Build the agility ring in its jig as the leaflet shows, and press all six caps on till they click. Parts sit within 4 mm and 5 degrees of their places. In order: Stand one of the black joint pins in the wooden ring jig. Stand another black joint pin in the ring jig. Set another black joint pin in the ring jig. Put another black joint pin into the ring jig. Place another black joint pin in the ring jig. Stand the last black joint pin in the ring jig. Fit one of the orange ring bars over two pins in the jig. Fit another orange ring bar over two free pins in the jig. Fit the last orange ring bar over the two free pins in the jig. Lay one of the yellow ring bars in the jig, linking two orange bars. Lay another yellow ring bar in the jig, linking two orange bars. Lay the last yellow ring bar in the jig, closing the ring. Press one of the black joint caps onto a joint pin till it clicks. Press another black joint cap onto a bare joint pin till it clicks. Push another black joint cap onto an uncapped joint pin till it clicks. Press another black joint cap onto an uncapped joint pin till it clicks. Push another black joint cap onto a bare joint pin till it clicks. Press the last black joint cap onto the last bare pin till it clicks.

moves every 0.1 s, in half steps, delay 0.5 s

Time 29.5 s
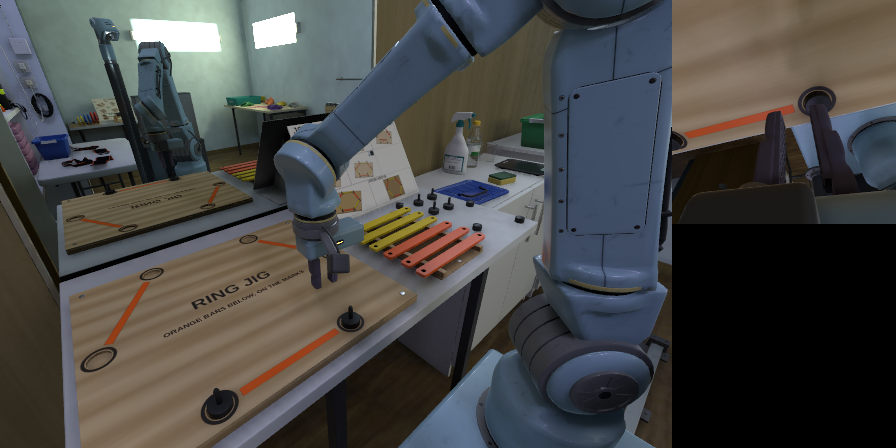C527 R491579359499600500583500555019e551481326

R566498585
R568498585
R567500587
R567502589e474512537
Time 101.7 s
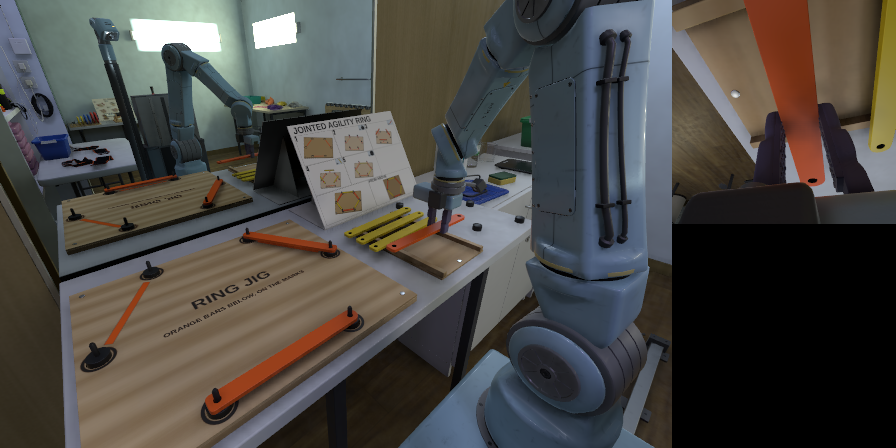C527 R554585408500600500442500582024e559483343

R412496461499538502500
R411496460500536500500
R411496460500536500500
R411496460498538499500
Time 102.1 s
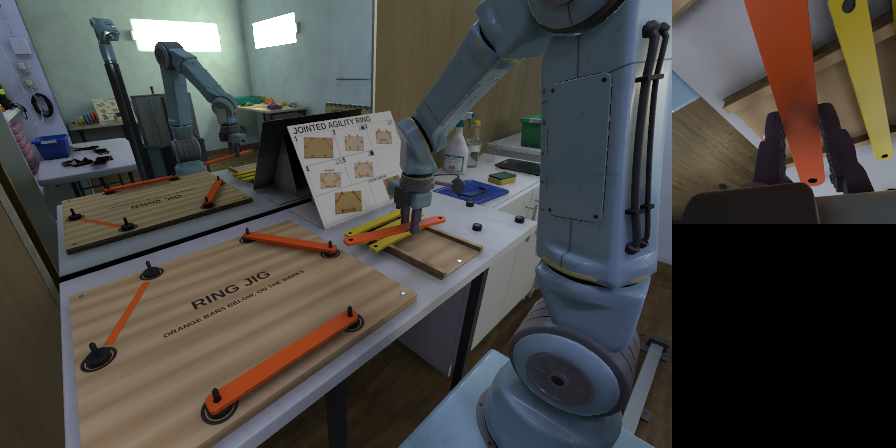C527 R534580399501600500465500594024e558481336

R412496461497538501500e459508494
R411498460500538500500
R411498460500538500500
R410500462500536500500
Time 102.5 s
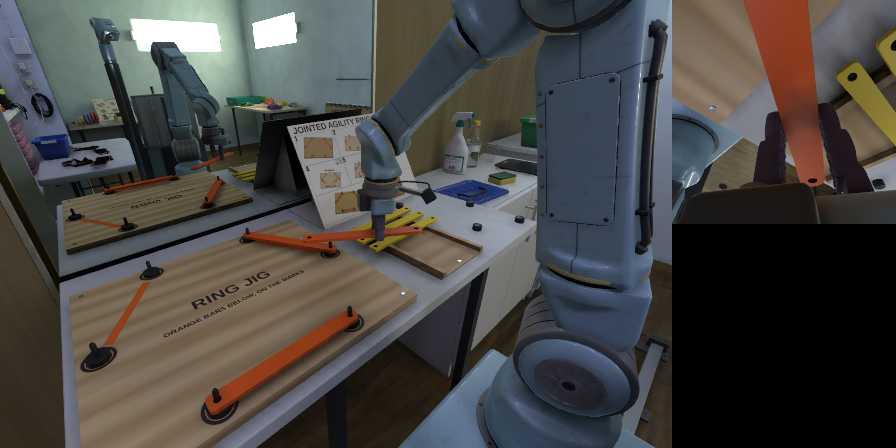C527 R515579390500600500492500600024e554482334

R410500462500536500500
R409500459500538500500
R409502459499538502500
R411502460499536502500
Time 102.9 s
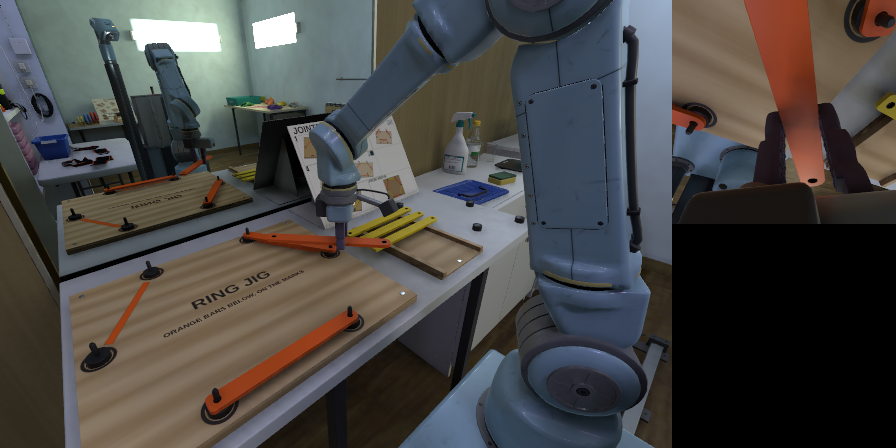C527 R492578380501600500524500597024e543484333

R409502459500538500500
R411504460500538500500
R411506460500536500500
R411504460500536500500e435536475
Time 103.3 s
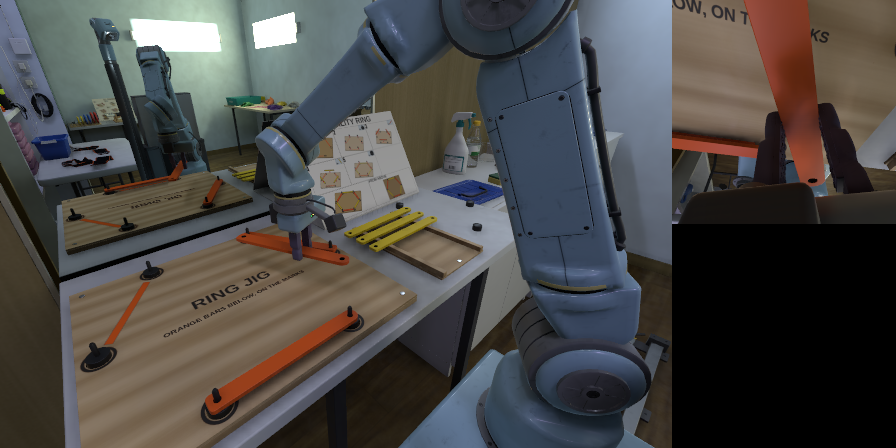C527 R473579371501600500550500587024e531488332

R410504462500538500500e434540472
R411506460499538502500
R411508460499536502500
R411510460500534500500
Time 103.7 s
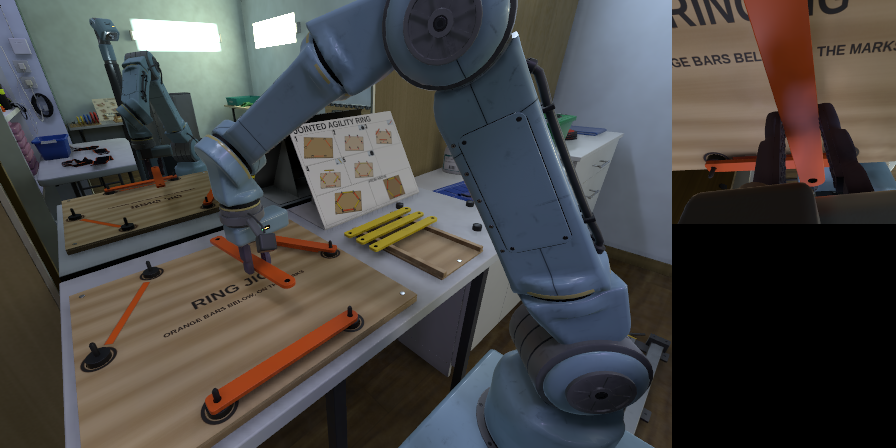C527 R455579363500600500570500572024e521492329

R410514462500534500500
R413516463500530500500
R425516466501524503500
R443514476501518503500
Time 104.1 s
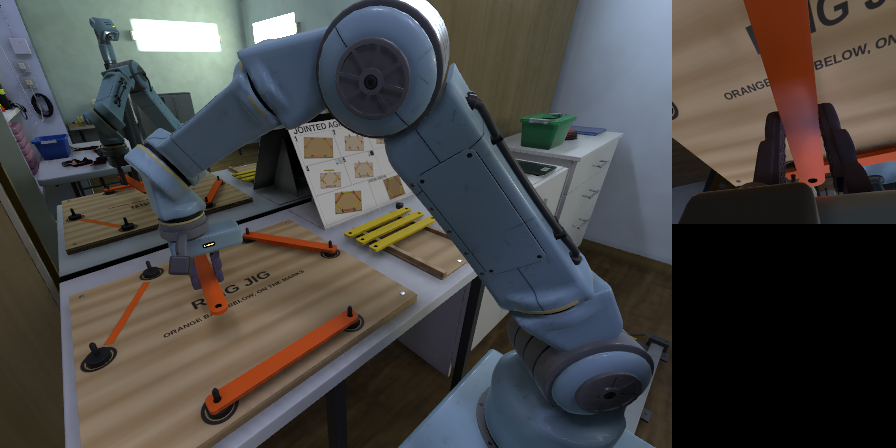C527 R433581353500600499589500546024e503504323

R461510484499512502500
R480506491
R494502498500502500500
R500498500
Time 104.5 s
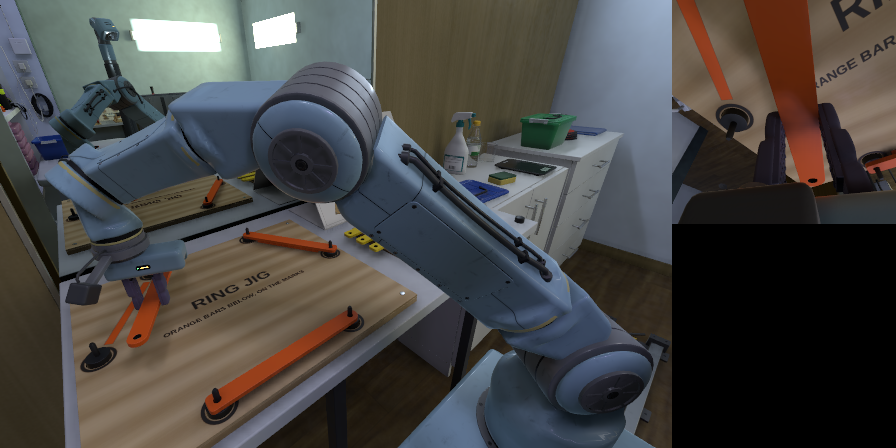C527 R414584345501600500597499524024e490518320

hold
R498500504
R487502516
R474504530500498500500
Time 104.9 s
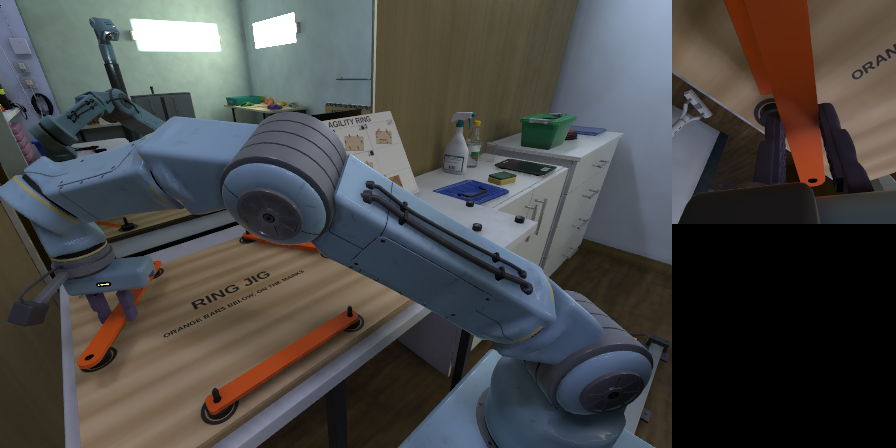C527 R407586342500600500599500516024e486523320

R467506542
R464504544
R469502537502500501500
R478504526
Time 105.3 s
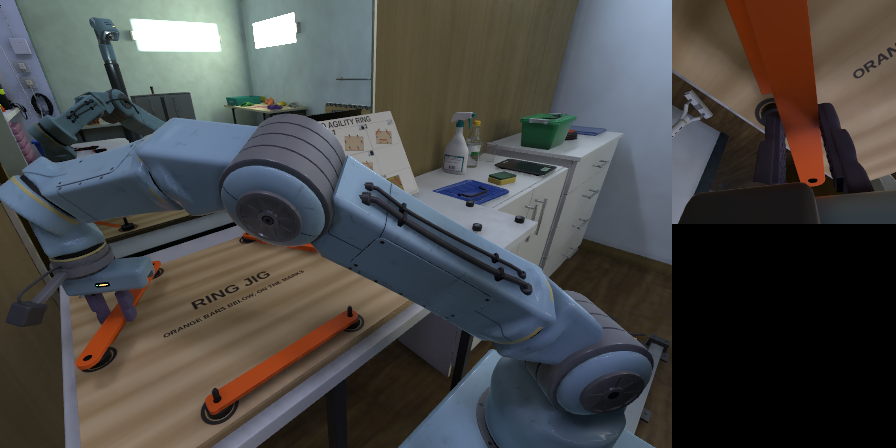C527 R407585342500600500599500516024e484525321

R490508513
R496516505
R500520500
R500524500
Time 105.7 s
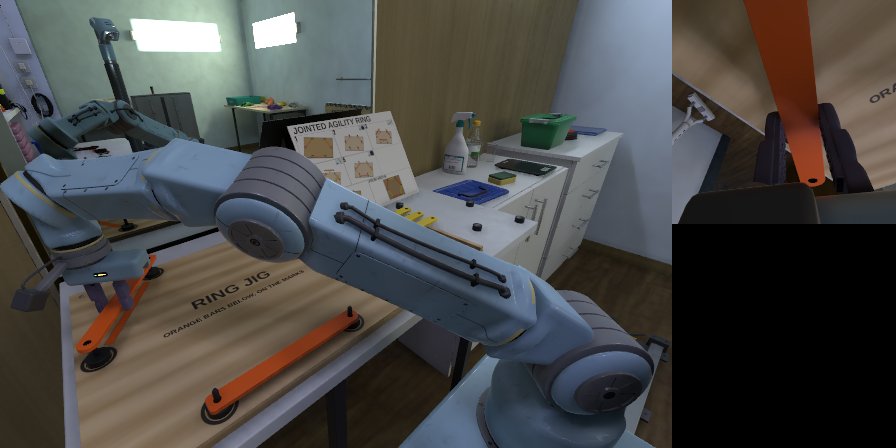C527 R400586351500600500599500517024e478537330

R500526500
R501530498
R500520500
R500506500
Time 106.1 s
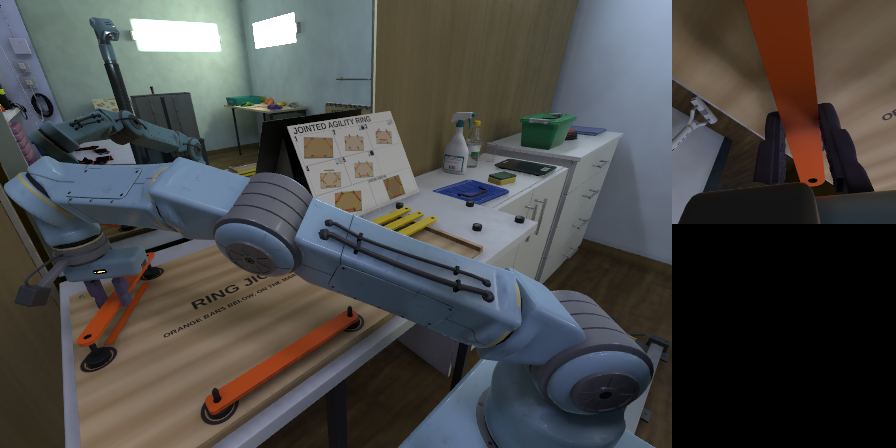C527 R398589353500600501599500517024e477540331

hold
hold
R500500500500498500510
R500500500500498500508
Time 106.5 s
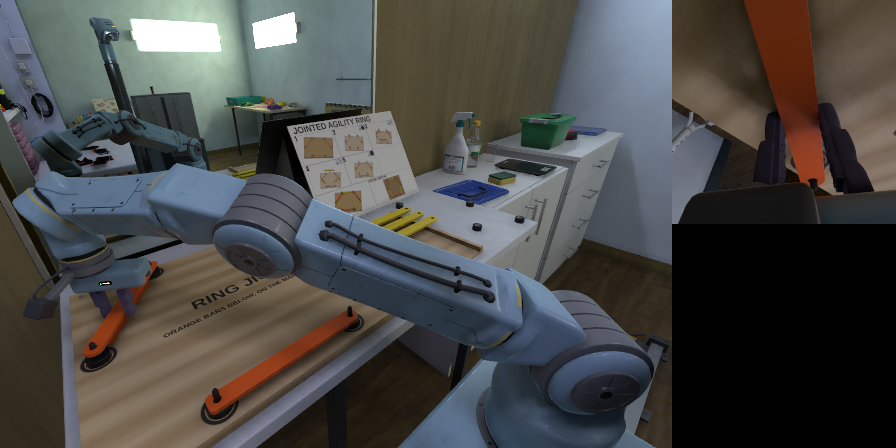C527 R398595353500600501599500517024e477540330

R500500500500500500500
hold
R500498500
R498492499
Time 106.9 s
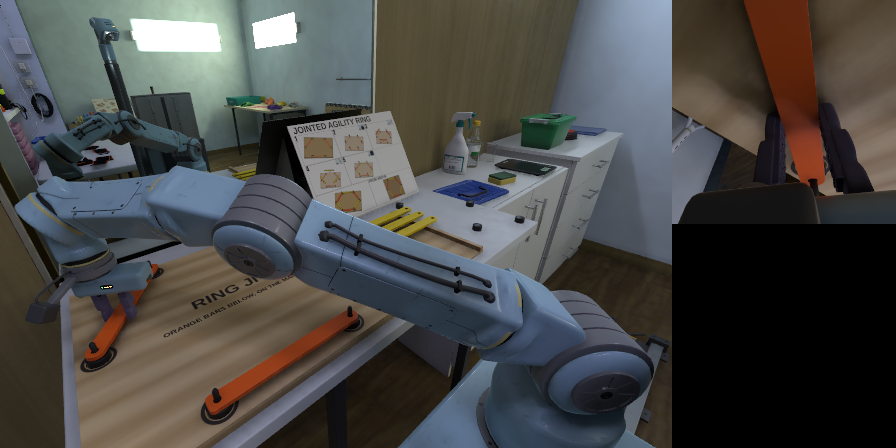C527 R398595353500600501599500517024e477540330

R496484500
R497474501
R503468503
R523470516500504500500
R546476535500508500500
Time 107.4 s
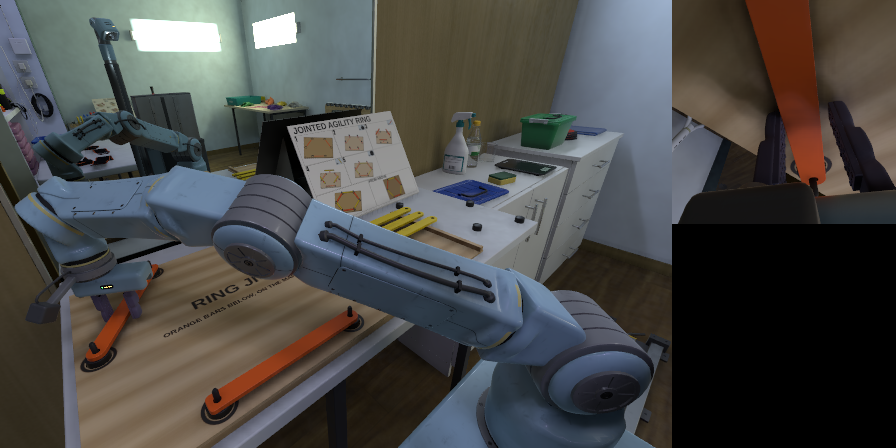C527 R398595353500600501599500517033e477541330

R568478550498514499500
R581482560498518499500
R588484565500520500500
R590488564500524500500e549436503
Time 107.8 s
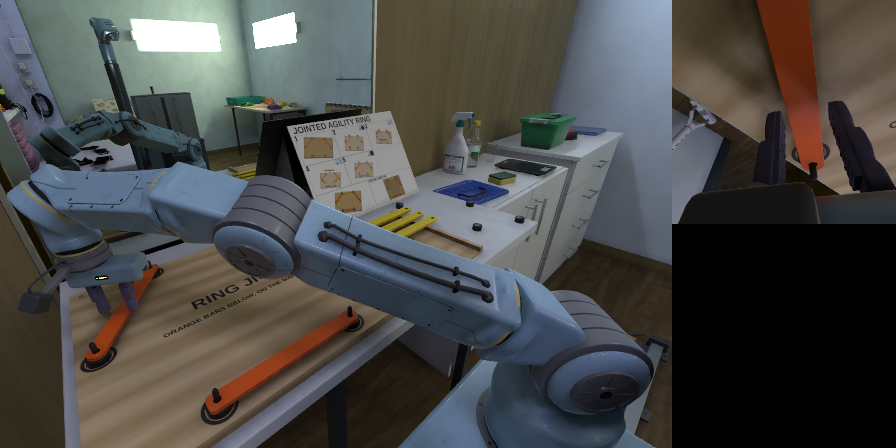C527 R398589354500600501599500517033e478538331

R589492566500526500500
R589494566501526498500
R589494566499524497500
R589496568498526499500
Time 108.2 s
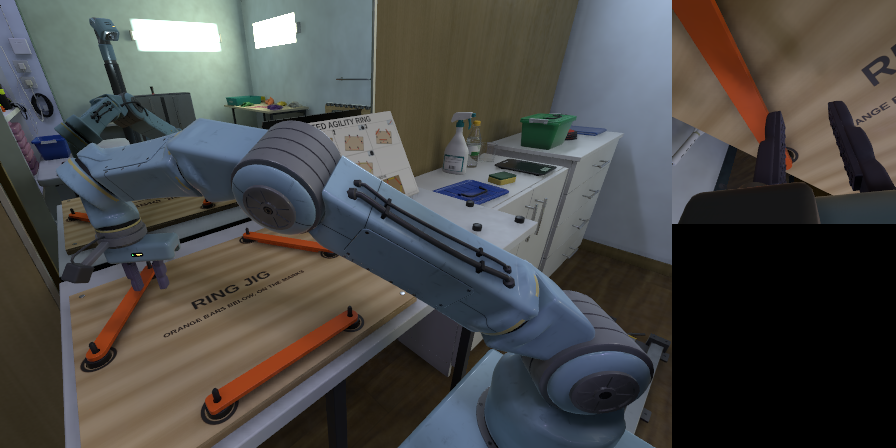C527 R413585366500600500600500506033e489520332

R589496568500526500500
R589498566501526498500
R589500566501526498500
R587500567500524500500
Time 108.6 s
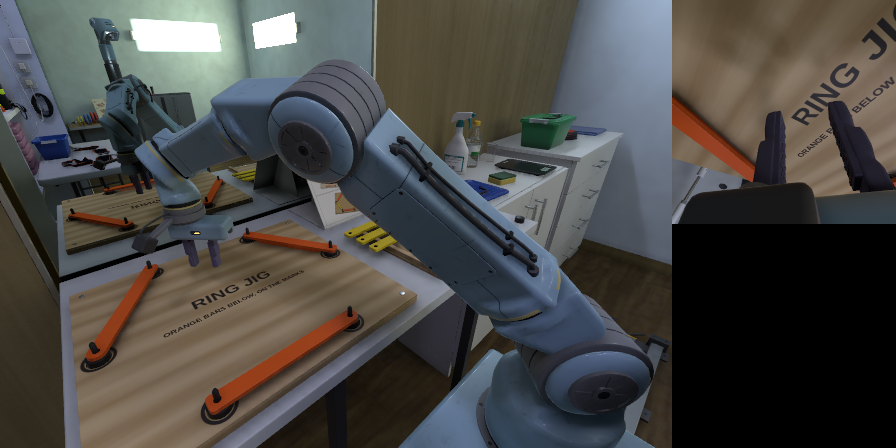C527 R433583380500600500599500487033e499509334

R589500568500524500500
R589504566500526500500
R588504565500526500500
R587506567500526500500e515500530
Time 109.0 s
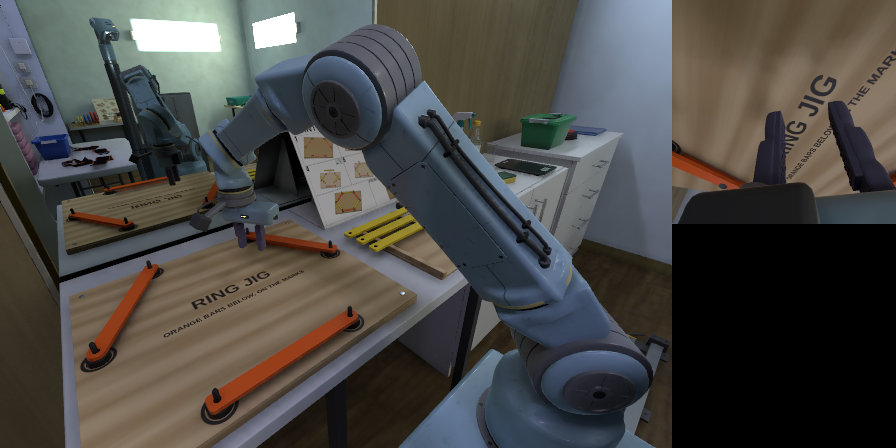C527 R452582395500600500595500468033e507503339

R587506567501524498500
R589508566501524498500
R589512566500524500500
R585516566500524500500
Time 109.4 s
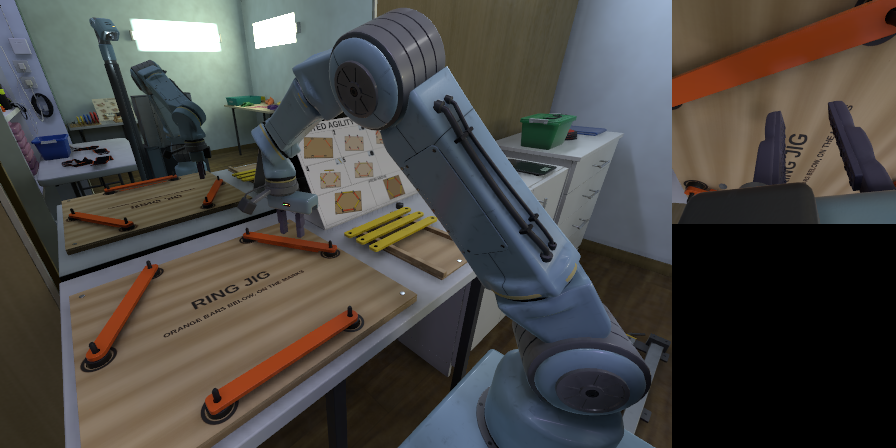C527 R472583409499600500587501450033e513500346

R578516561500520500500
R571516554500516500500
R553514540500512500500
R535510526500508500500
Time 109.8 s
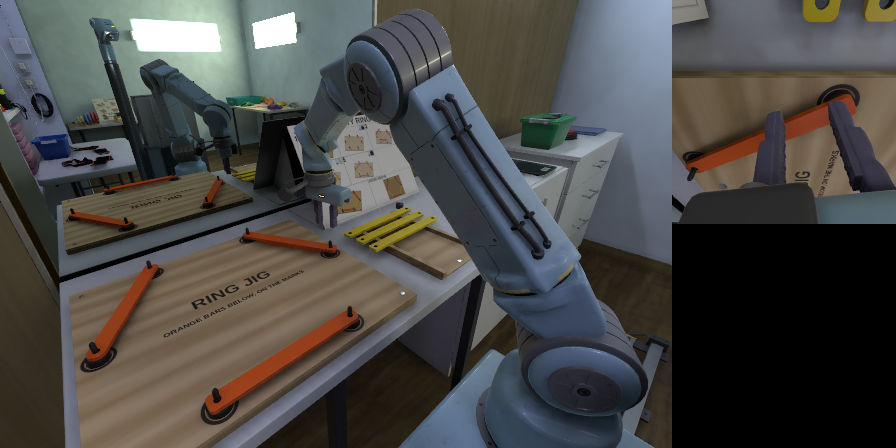C527 R491584424500600500576500435033e517501354

R517504511
R507502505
hold
hold
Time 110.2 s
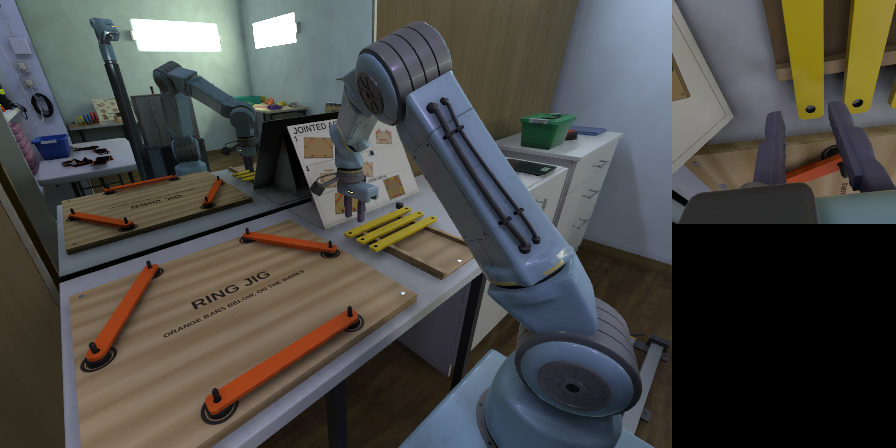C527 R508588437500600500566500425033e520504363

R521504496
R545508495
R563510494
R566510493
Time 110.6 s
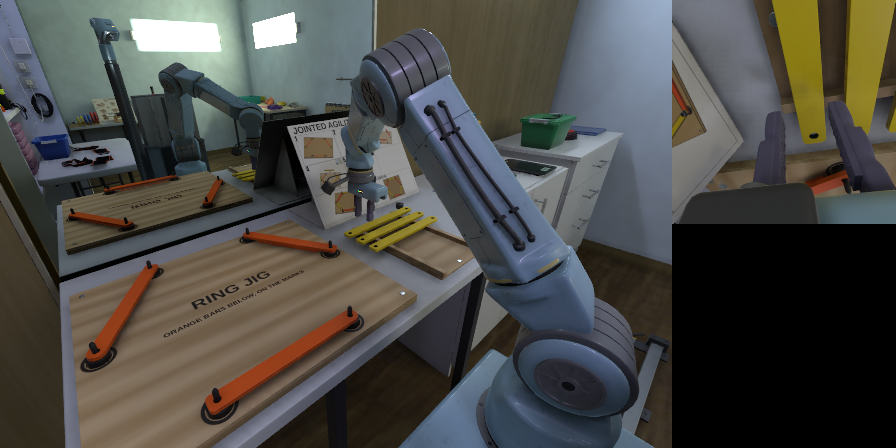C527 R511589439500600500564500423033e520504365

R555508493
R539508495
R520516498
R507522499
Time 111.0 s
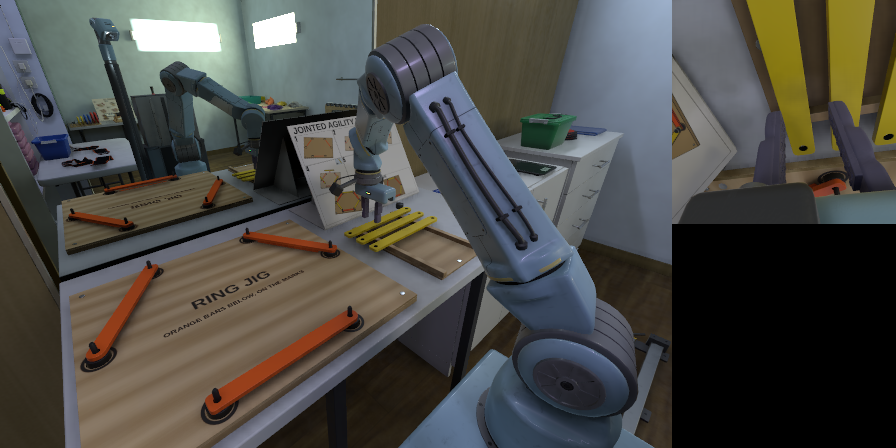C527 R517590439500600500564500423033e522503365

R501522498
R501518498
R501512498
hold
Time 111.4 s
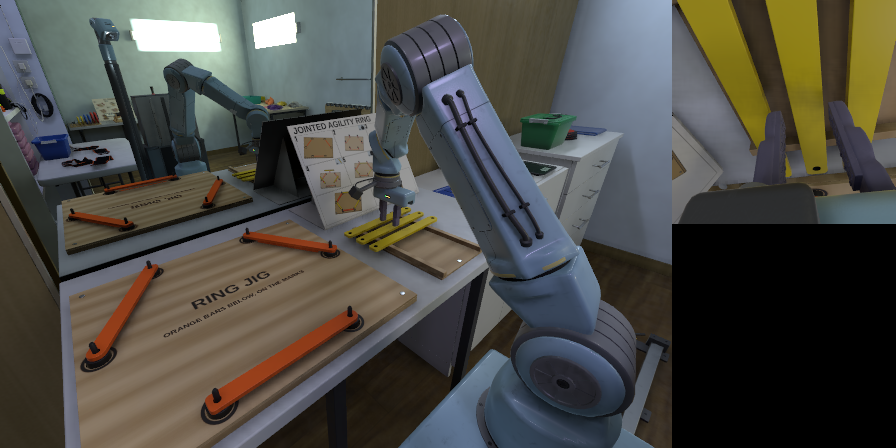C527 R528592437500600500564500423033e527501365

hold
R500500500500500500467
hold
hold
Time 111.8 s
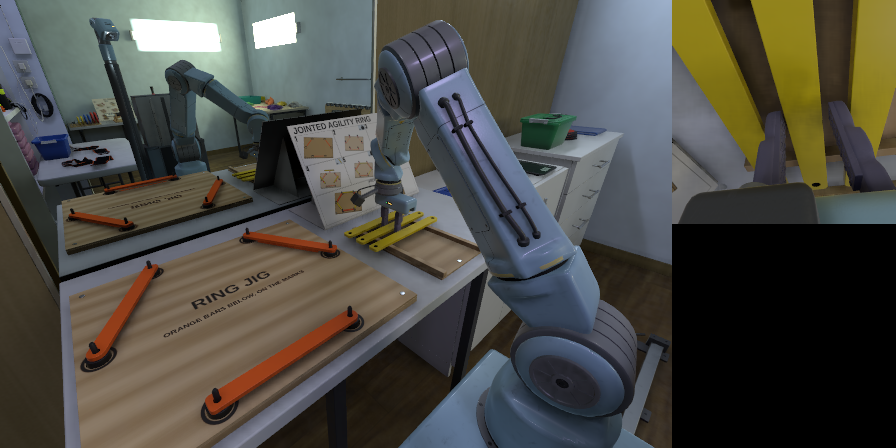C527 R529597437500600500564500423033e527502367

hold
hold
hold
hold
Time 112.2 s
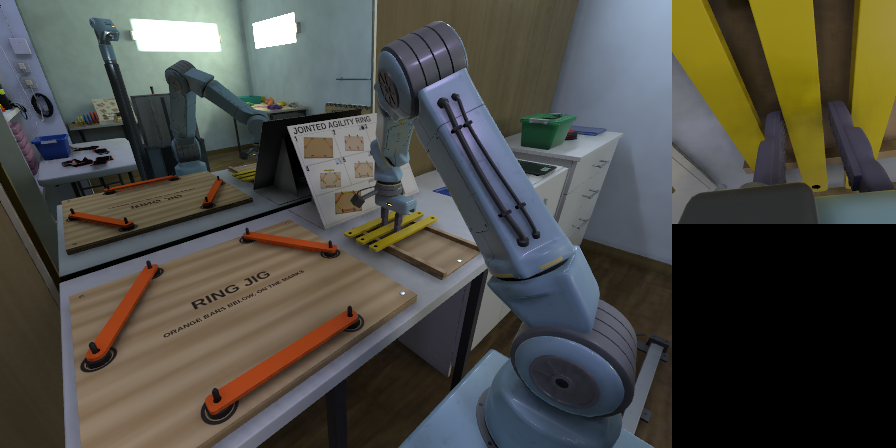C527 R529597437500600500564500423026e527502367

hold
R500492500
R500482500
R500468500
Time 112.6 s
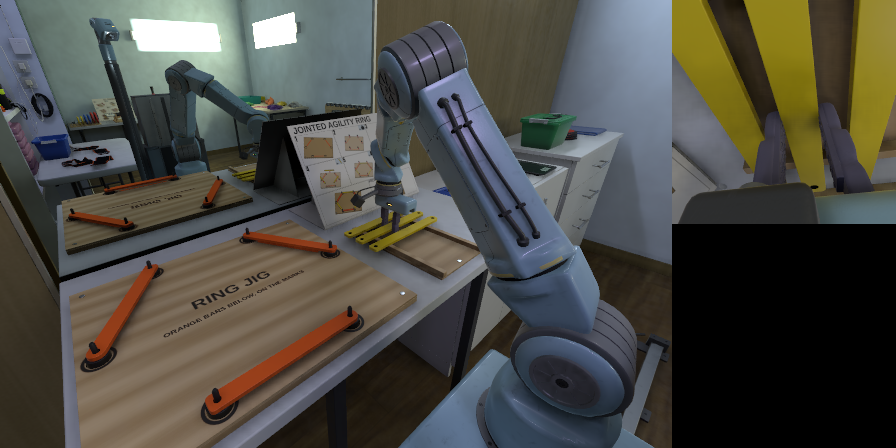C527 R529597437500600500564500423024e527502367

R500460496
R494462478500490500500
R485468459500478500500
R475470442500468500500
R468470437500464500500
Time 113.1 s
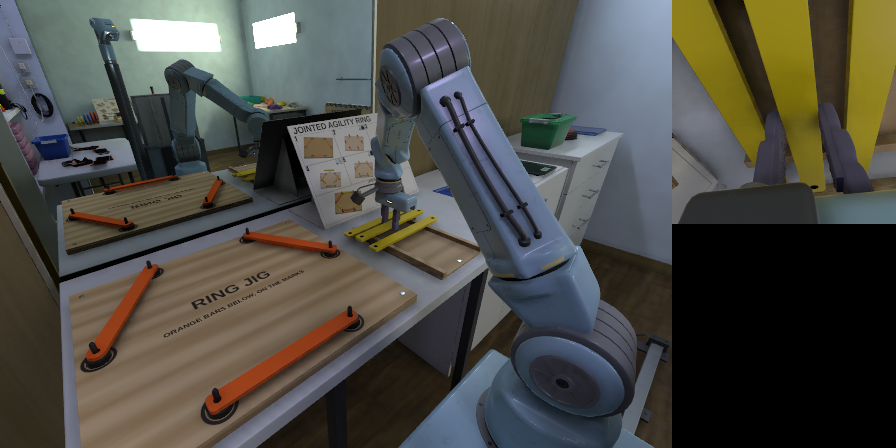C527 R529594437500600500564500423024e527501366

R468476447500462500500
R469484461500462500500
R470490468500464500500
R471490470500462500500
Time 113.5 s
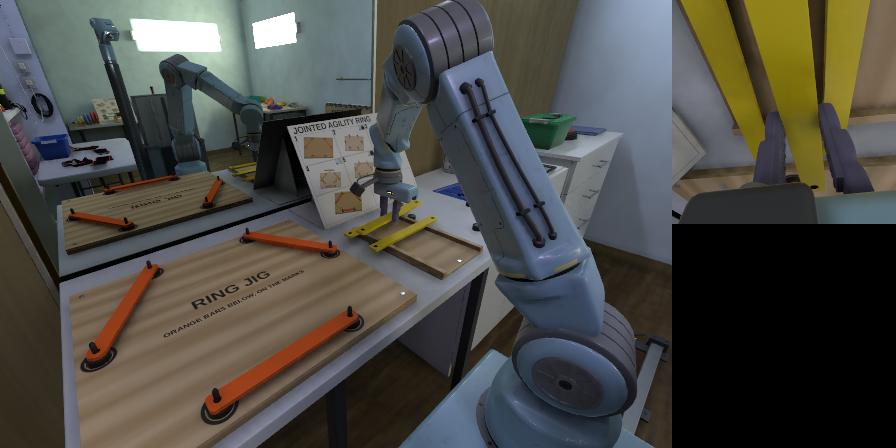C527 R525585429500600500575500433024e532494357

R470492472500462500500
R468494473500462500500
R465496474500464500500
R463498475500462500500
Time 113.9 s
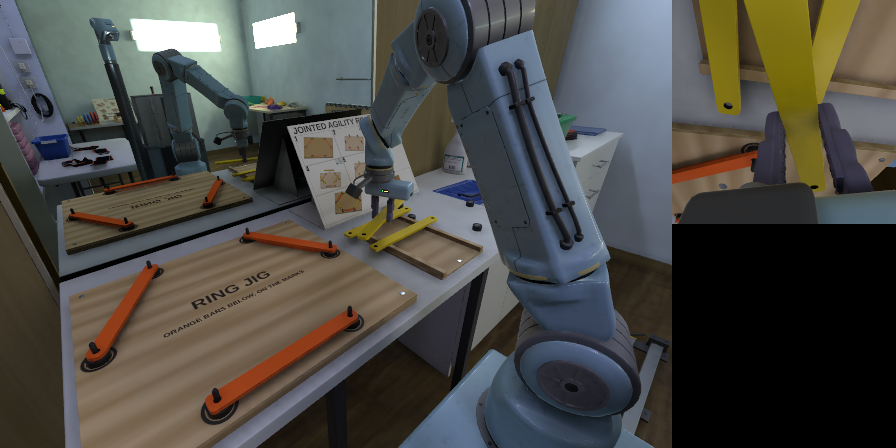C527 R519581419500600500590501457024e536490349

R461498479500462500500
R457498484500462500500
R453498487500462500500e482506497
R455498489500464500500
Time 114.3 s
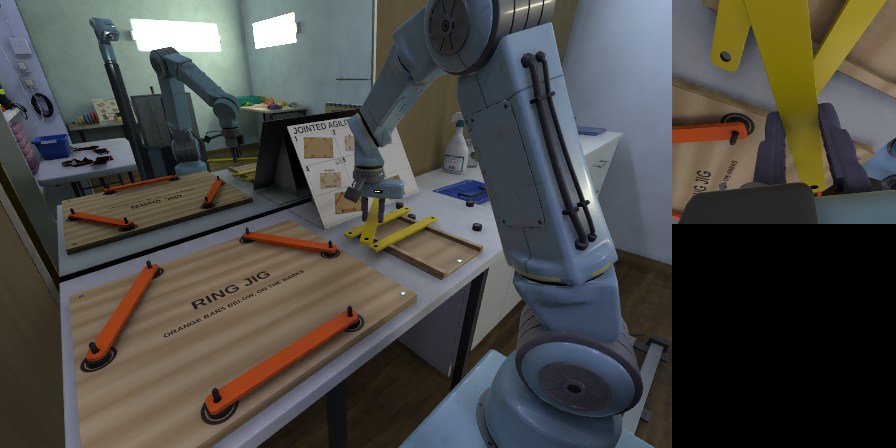C527 R512580413500600500599500484024e537488346

R457500493500464500500
R460500498500462500500
R462500501500462500500
R464500502502462501500
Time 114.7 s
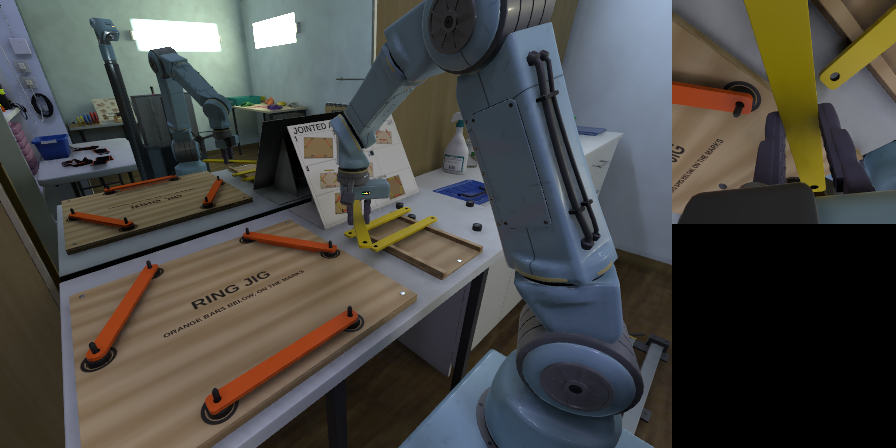C527 R502580409500600500599500513024e535489345

R464500502502462501500
R464500502500464500500
R464500504500464500500
R460500507500462500500
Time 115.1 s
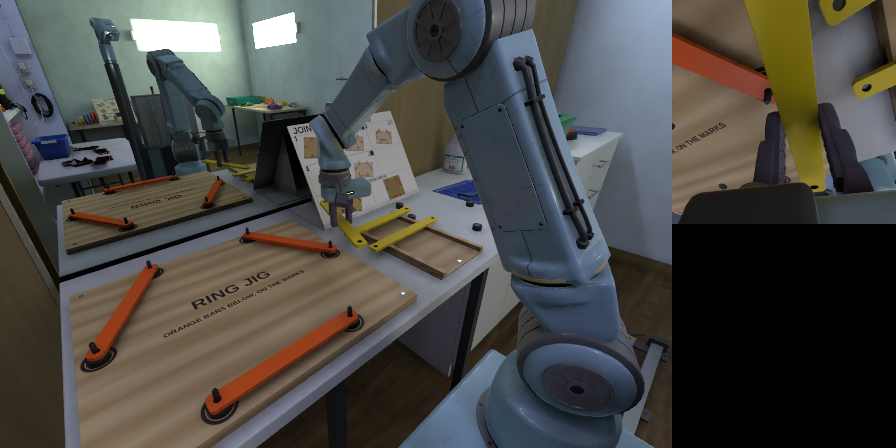C527 R493579409500600500591500541024e532491346

R459502509499462502500
R460502511499464502500
R460500511502464501500
R457502510502462501500
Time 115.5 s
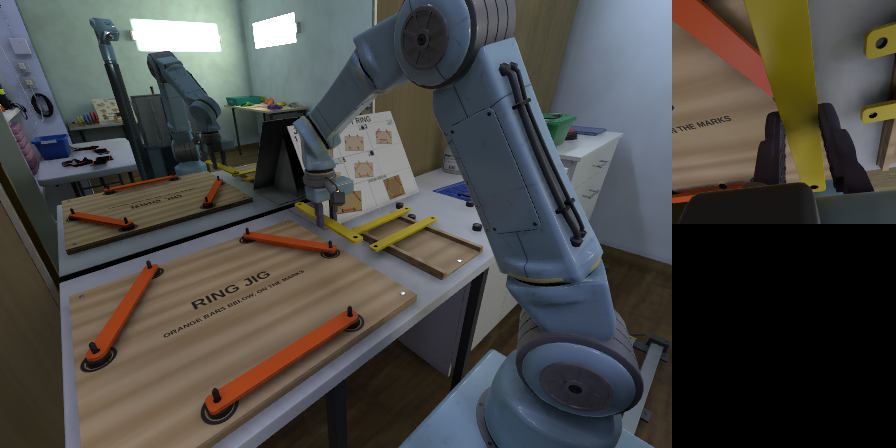C527 R486580409500600500578500562024e529492348

R459502511500462500500
R458502513500462500500
R456502512500462500500
R456502512500462500500
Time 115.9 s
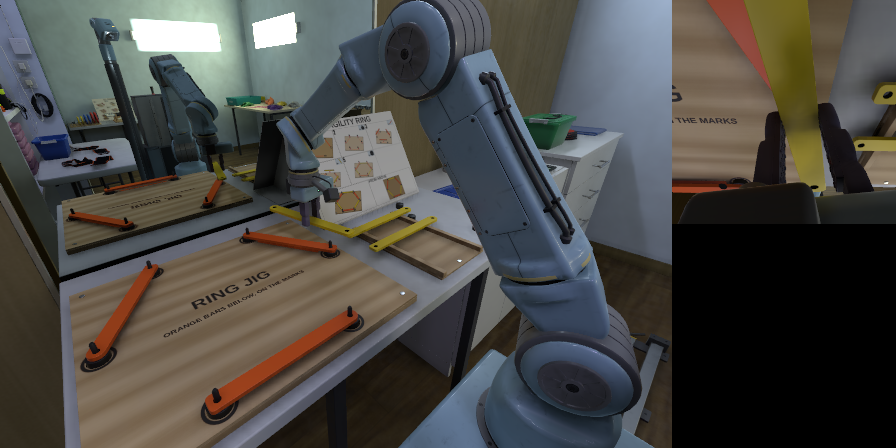C527 R478580411500600500558500582024e526495352

R458502513500464500500
R459502511500464500500
R459504511499462502500
R456504512501462503500
